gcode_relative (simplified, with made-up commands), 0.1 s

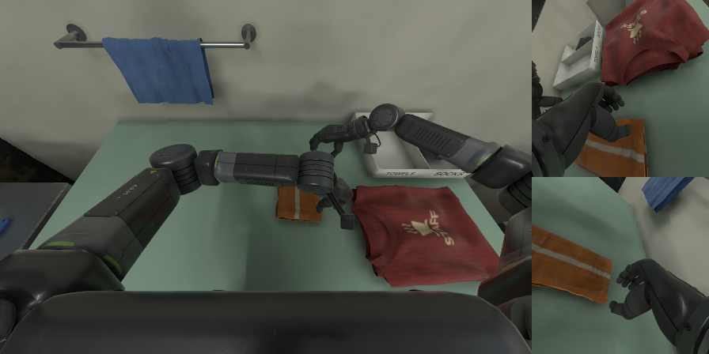R 503 -204 84, 4 8 -100, 39 92 9, 38, tips 15 20 124, 21 74 125, 4 74 126, -13 74 122, -28 76 109. L 297 -186 84, -3 8 -100, -36 93 9, 39, tips 15 -20 124, 21 -74 125, 4 -74 125, -13 -74 122, -27 -76 109. Base. Head 0 54. Camera 83 -3 574, 55 0 -84, 0 -100 0

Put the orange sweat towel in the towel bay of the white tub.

T1 G91 G1 X1.1 Y0.5 Z1.4 A-0.1 B0.0 C-0.8 S38.4
T2 G91 G1 X0.8 Y0.6 Z1.0 A-0.5 B-0.2 C0.7 S39.2
